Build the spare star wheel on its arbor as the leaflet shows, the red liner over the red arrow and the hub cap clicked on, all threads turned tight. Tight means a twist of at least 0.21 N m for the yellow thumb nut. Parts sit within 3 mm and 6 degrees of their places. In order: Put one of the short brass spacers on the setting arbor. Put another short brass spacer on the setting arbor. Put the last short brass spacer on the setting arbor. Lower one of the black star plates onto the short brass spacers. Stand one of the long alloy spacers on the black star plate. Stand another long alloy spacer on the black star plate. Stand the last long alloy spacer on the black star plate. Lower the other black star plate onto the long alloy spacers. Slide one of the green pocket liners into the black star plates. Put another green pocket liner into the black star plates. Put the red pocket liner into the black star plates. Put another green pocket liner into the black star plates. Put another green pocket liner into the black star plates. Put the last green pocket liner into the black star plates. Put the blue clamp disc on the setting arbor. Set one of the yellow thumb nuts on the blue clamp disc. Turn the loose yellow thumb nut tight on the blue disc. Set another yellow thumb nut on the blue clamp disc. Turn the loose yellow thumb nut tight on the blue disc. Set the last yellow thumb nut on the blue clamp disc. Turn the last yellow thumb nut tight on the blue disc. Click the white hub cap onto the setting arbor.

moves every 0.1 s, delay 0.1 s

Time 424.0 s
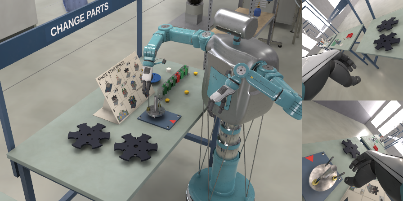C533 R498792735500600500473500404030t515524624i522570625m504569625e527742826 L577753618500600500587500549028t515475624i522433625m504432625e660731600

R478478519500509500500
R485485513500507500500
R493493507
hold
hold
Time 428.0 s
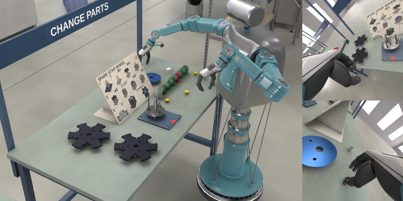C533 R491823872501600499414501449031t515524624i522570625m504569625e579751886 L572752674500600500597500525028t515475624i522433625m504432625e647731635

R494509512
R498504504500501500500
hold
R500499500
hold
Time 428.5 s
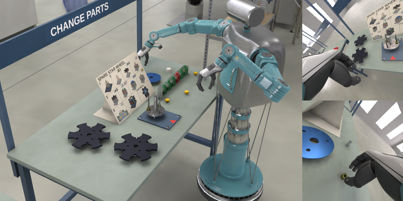C533 R489826876500600500413500451031t515524624i522570625m504569625e575754883 L572752674500600500597500525028t515475624i522433625m504432625e647732635

hold
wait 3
R500503499
R500508499
R500515499
R500519500
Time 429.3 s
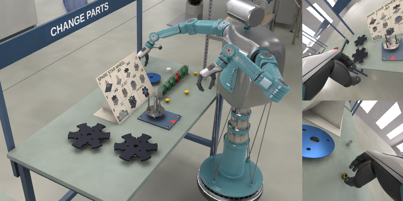C533 R489828876500600500413500451031t515524624i522570625m504569625e575755882 L572752674500600500597500525028t515475624i522433625m504432625e647732635

R501518500
R501512500
hold
R500501500
hold
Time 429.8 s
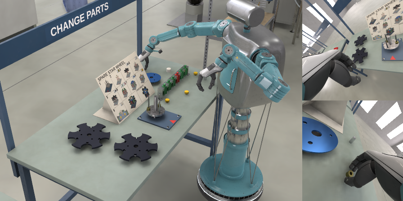C533 R489834876500600500413500451031t515524624i522570625m504569625e574759879 L572752674500600500597500525028t515475624i522433625m504432625e647732635

hold
Rt500505500i500496500m500495500
hold
Rt500505500i500496500m500495500
Rt500504500i500496500m500495500
Rt500504500i500496500m500495500
Rt500504500i500495500m500495500
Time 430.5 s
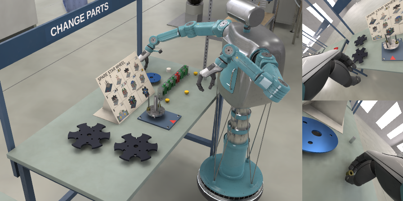C533 R489834875500600500413500451018t515530624i521564625m504562625e574759879 L572752674500600500597500525028t515475624i522433625m504432625e647732635

Rt500504500i500495500m500495500
Rt500499500i500495500m499500500
Rt500504499i499498499m500499499
Rt500509497i499497498m500498498
Rt501510497
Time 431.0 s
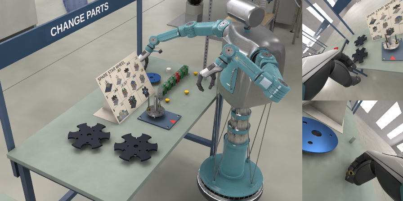C533 R489834875500600500413500451014t515531625i521560625m504560625e574759879 L572752674500600500597500525028t515475624i522433625m504432625e647732635

hold
Rt500507498i500495499m500497499
hold
hold
hold
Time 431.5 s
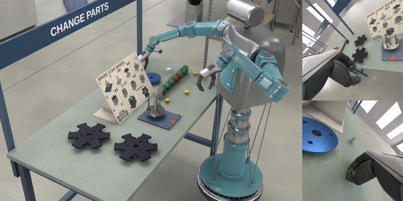C533 R489834876500600500413500451012t516534624i521560625m504560625e574759879 L572752674500600500597500525028t515475624i522433625m504432625e647732635

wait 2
R500493500
R500481500
R501470494
R503463482500501500500
R505461470500502500500
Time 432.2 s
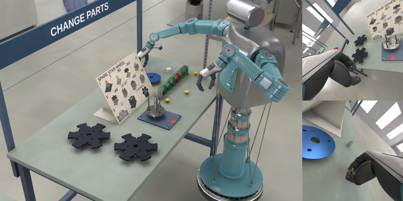C533 R490825874500600500413500451012t516534624i521560625m504560625e576755883 L572752674500600500597500525028t515475624i522433625m504432625e647732635

R507462463500503500500t499508498i499495498m501496499
R507465460500503500500t499509498i499494498
R507466458500503500500t500510497i499493498m501495498
R507465458499503500500t500511497i500494498e500486502
R507465458499503499500
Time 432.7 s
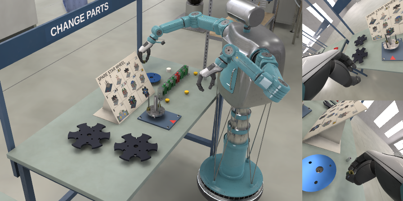C533 R493806853499600501411500455012t515533624i521560625m504560625e581745889 L572753674500600500597500525028t515475624i522433625m504432625e647732635

R508465459499503499500
R508466458500503500500
R507466458500503500500
R507466458
R507467458500502500500
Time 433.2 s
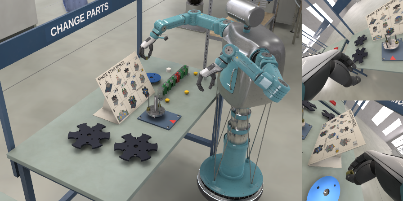C533 R497788831500600501408500460012t515533624i522560625m505560625e577741887 L572752674500600500597500525028t515475624i522433625m504432625e647732635

R508470457500503500500
R508476455499503500500
R508484452499502499500e478493477
R509491450500502499500
R510497447t501507498i499497499m500497499
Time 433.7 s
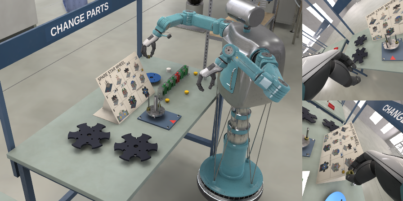C533 R501775807500600500407500464012t515533624i522560625m505560625e567738877 L572752674500600500597500525028t515475624i522433625m504432625e647731635

R509500446500501500500t501508498i499496499m500496499
R509500447500501501500t501507498
R510500447500502501500t500507498e480497462
R510500447e481496457
R509500446500501500500e484497456
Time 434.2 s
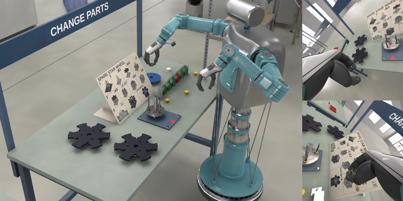C533 R506775779500600501406500467012t516533624i521560625m504560626e554737858 L572753674500600500597500525028t515475624i522433625m504432625e647731635

R509500446500501500500e487498454
R510502447499501500500e490498453
R510505449500501500500
R509511450500501500500
R509518452
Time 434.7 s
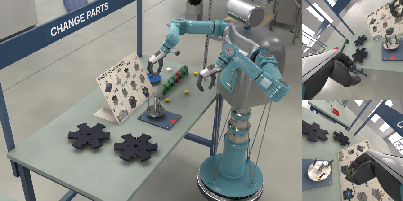C533 R511776751500600501405500469012t516533624i521560625m504560626e547736833 L572753674500600500597500525028t515475624i522433625m504432625e647731635

R509524454
R509527455t500509497i500495498m500496498
R508529457t500510497i500494498e508512458
R507529461t500511497m500495498e510511462
R505525472
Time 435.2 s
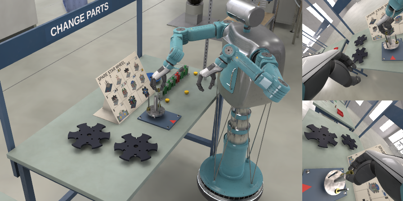C533 R515790727500600501405501469011t516533624i521560625m504559625e549742809 L572753674500600500597500525028t515475624i522433625m504432625e647731635

R503520487
R501513497
Rt499506498i499496499m501496498
hold
hold
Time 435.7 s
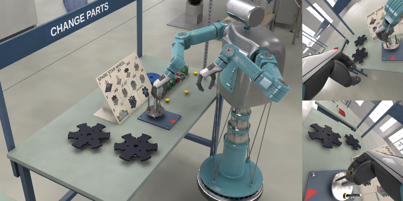C533 R516797721500600501405500469012t515533624i521560625m504559625e552746802 L572752674500600500597500525028t515475624i522433625m504432625e647731635

R500500501t500508498m500497499
R501501501
R502502501
R502502500
R501503500
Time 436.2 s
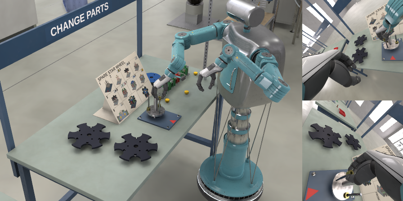C533 R517798722500600500405500469012t515533624i521560625m504560626e552746802 L572752674500600500597500525028t515475624i522433625m504432625e647731635

R500505500
R500505500
R500504500
hold
R500501500
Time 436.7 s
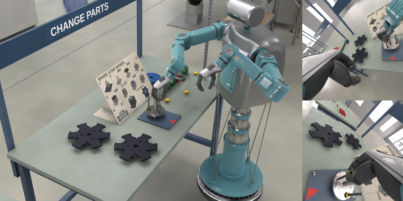C533 R517800722500600500405500469012t515533624i521560625m504560626e552747802 L572753674500600500597500525028t515475624i522433625m504432625e647731635

hold
hold
hold
R500505500
R500512500
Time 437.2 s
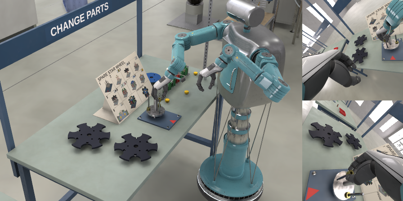C533 R517800722500600500405500469012t515533624i521560625m504560626e552748802 L572752674500600500597500525028t515475624i522433625m504432625e647731635

R501521500
R501527500
R500530499
R500530499e505513495
R501527500e504511496
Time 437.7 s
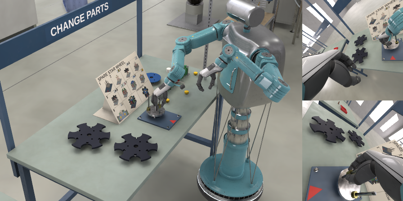C533 R517814722500600501405500469012t515533624i521560625m504560626e554755801 L572752674500600500597500525028t515475624i522433625m504432625e647731635

R501523500
R501517500
R500509500t500505499i500497499
R500503499t500502500i500499500m500499500
Rt500499500i500501500m500501500
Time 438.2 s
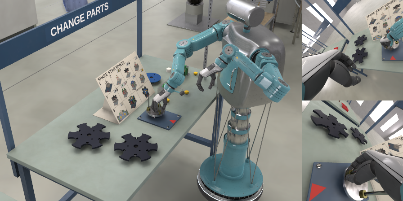C533 R517822722500600500405500469013t515533624i521560625m504560626e555758800 L572752674500600500597500525028t515475624i522433625m504432625e647731635

Rt500499500
R501500500t500498500i500502500m500502500
Rt500498500i500503500m500503500
Rt500495500i500506500m500507500
Rm500507499
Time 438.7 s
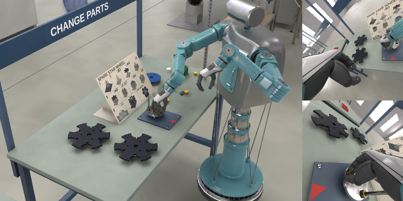C533 R517822722500600500405500469019t515530625i521563625m504563626e556759800 L572752674500600500597500525028t515475624i522433625m504432625e647731635

Rm500504500
Rm500501500
Rt501499500m500499500
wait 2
R500493500t500495500i500505500m500504500
R500483500t500490500i500510500m500510500
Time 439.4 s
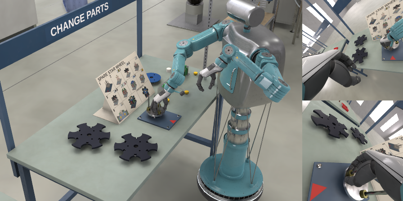C533 R517822722500600500405500469028t515526625i521568625m504568625e556759800 L572752674500600500597500525028t515475624i522433625m504432625e647731635

R499470500t500485500i500515500m500515500
R499460500t500486500i500514500m500514500
R500456500e493475503
R501457500e494475502
R500466500e496481501
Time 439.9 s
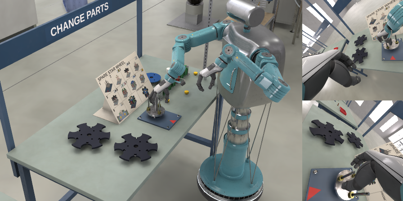C533 R517803722500600500405500469063t515508625i521586626m504586625e553751802 L572752674500600500597500525028t515475624i522433625m504432625e647731635

R500478500
R500489500
hold
hold
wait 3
R500501500
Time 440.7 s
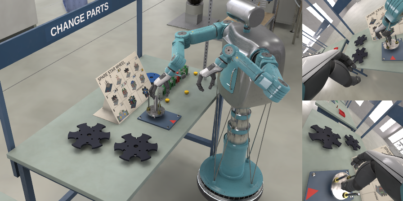C533 R517795722500600500405500469064t515508625i521586626m504586625e552745802 L572752674500600500597500525028t515475624i522433625m504432625e647732635

hold
hold
hold
B503503503
B511509512
B522518524
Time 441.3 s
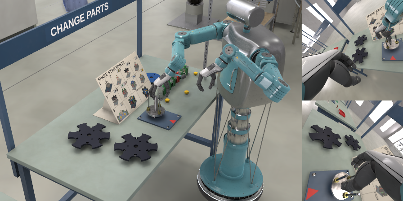C533 R517795721500600500405500469064t515508625i521586626m504586625e551745801 L573752673500600500597500525028t515475624i522433625m504432625e647732634

B533527535
B540533543
B543536548
B543536548
B540534544
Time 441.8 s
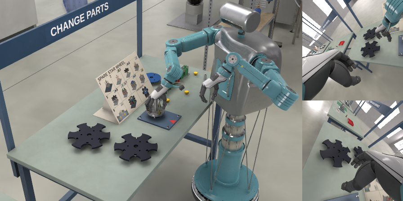C533 R512795684500600500410500456064t515508625i521586626m504586625e535745768 L573753644500600500592500538028t515475624i522433625m504432625e653732616

B533528537
B524520527
B512510514
hold
hold
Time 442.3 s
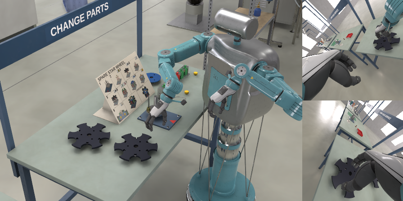C533 R512796649500600501416501445064t515508625i521586626m504586625e524745737 L578753618500600500587500549028t515475624i522433625m504432625e660732600

hold
hold
hold
hold
hold
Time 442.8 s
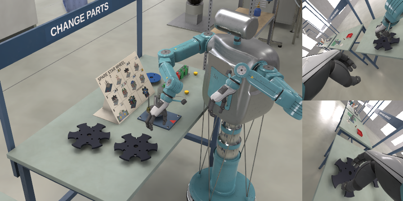C533 R512795651500600500416500446064t515508625i521586626m504586625e525745738 L578753619500600500587500549028t515475624i522433625m504432625e660732600

R493505503499500500500 L493506501t500505500i500494500m500494500
R484510507498501499500 L484514502501500500500t500511500i500488500m500488500
R473518513497501498500 L472523504502500501500t500516500i500484500m500484500
R465522516496501497500 L464529505t500514500i500487500m500487500
R462526519496501497500 L461533505502500501500
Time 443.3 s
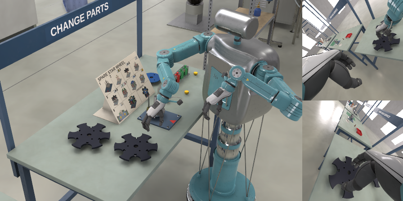C533 R506799654501600498416500446064t515508625i521586626m504586625e522748742 L572758620500600501587499549049t515485624i522421625m504421625e655733599

R462526519496502497500 L461533505502500502500
R463526519496502498500 L461533506502499502500t500501500
R463525520495502498500e495511517 L461533506502500502500
R462526520495502498500 L460533506502500502500
R463525519496502498500 L461533506
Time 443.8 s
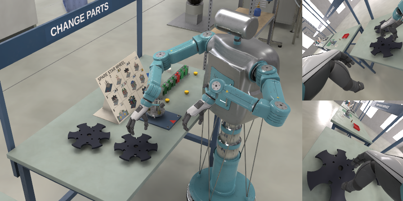C533 R486813664506599490414500449064t515508625i521586626m504586625e519755753 L551775623498600505587499549065t515493624i522414625m504414625e637741600

R471520515497501498500 L461534505501500502500
R481513510498501499500 L461533505502500502500e469514510
R490507505 L461533505502500502500
L460532505502500502500
R500500500499500500500 L460533506502500502500
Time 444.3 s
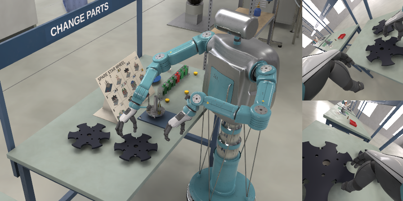C533 R473822670509599485413500451064t515508625i521586626m504586625e519760755 L530793626496600509587499549065t515493624i522414625m504414625e620749605

L461533506502500502500
L461532505502500502500
L460532505502500502500
L460533505502500502500
L462531505501500502500
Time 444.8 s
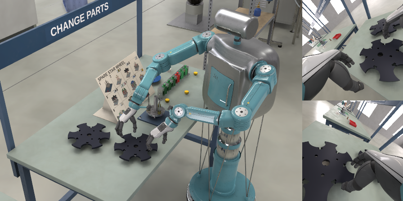C533 R473822670509598485413500451064t515508625i521586626m504586625e519760756 L509811630494599513587499549064t515493624i522414625m504414625e604758616

L470525504501500502500
L479517502
L489508500
L496503500500499501500
hold
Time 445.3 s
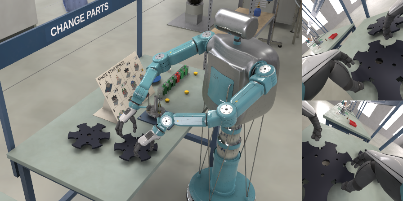C533 R473822670509598485413500451064t515508625i521586626m504586625e519760756 L495822632493599515587499549064t515493624i522414625m504414625e592763629

hold
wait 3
R500500501
hold
hold
hold
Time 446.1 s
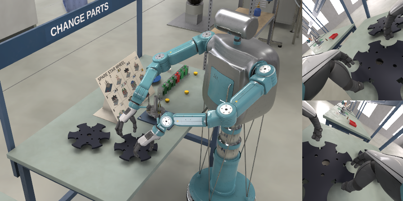C533 R473822671509598485413500451064t515508625i521586626m504586625e519760756 L495822632492599515587500550064t515493624i522414625m504414625e592763629

R500503500 L500503500
R500507501 L500507500
R501514501 L500513500e499503503
R501517501501500500500 L500517500e498504505
R500515500 L500515500
R500510500 L500510500
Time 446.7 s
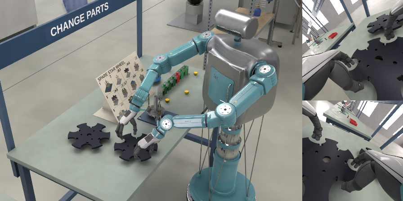C533 R473827671509598485413500451064t515508625i521586626m504586625e520762755 L495827632492599515587500550064t515493624i522414625m504414625e592765630

R500506500
L500501500
hold
hold
Rt500504500i500496500m500495500 Lt500494500i500505500m501505500
hold
